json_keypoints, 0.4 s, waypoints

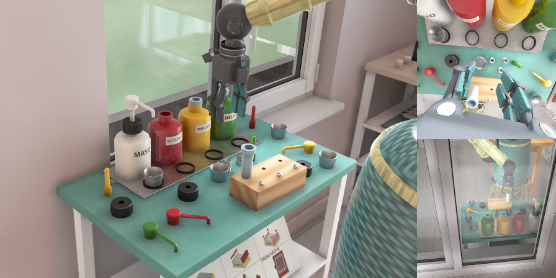R 687 -34 192, 1 0 -100, 0 -100 0, 55. Camera -298 719 751, 72 -51 -46, -56 -83 5
{"arm": {"points": [684.8, -33.9, 311.6, 686.6, 3.0, 191.5, 686.6, -72.0, 191.8]}}

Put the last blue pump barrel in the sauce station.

{"arm": {"points": [578.3, -21.4, 299.0, 578.6, 16.8, 178.8, 578.6, -60.9, 179.2]}}
